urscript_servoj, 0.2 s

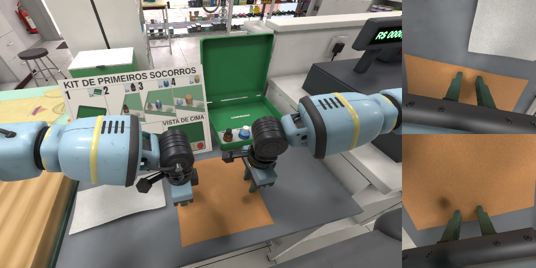R joints 126 51 -120 121 82 -68 -17, 418 -239 814, 0 0 -100, 100 -5 0, 32. L joints 120 6 -110 97 -90 70 -2, 429 -29 814, 0 0 -100, 100 -4 0, 27. Torso joints 393. Base. Head -15 45. Camera 197 -21 1300, 68 -18 -71, -26 -97 0
servoj([2.2014, 0.8889, -2.0892, 2.1154, 1.4314, -1.1800, -0.2931]) # right
rq_move(181) # right
servoj([2.0931, 0.1095, -1.9210, 1.6873, -1.5748, 1.2199, -0.0425]) # left
rq_move(192) # left
set_torso([0.393])
set_base([0.000, 0.000, 0.0000])
set_head([-0.2631, 0.7865])

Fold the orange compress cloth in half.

servoj([2.1980, 0.8885, -2.0906, 2.1144, 1.4269, -1.1767, -0.2921]) # right
rq_move(201) # right
servoj([2.0905, 0.1101, -1.9231, 1.6837, -1.5771, 1.2177, -0.0458]) # left
rq_move(207) # left
set_base([0.000, 0.000, -0.0001])
